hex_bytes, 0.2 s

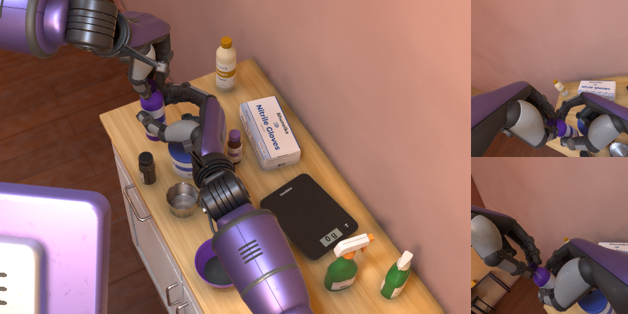R -162 1183 1007, -82 26 52, 54 0 84, 45, tips 26 46 217, 42 117 220, 11 117 219, -18 75 98, -39 73 89. L -170 1105 1008, -3 100 0, -33 -1 -94, 16, tips 25 -62 217, 41 -103 219, 10 -105 219, -18 -75 98, -38 -73 89. Camera 1388, 2 81 59, 100 -2 0

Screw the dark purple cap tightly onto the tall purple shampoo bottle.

800800800800800800D1A8008008008008008008008008008008008008008008007F38058037FA7F3B60FDB7FC80E80C80080080080C8027F9800800800800800800
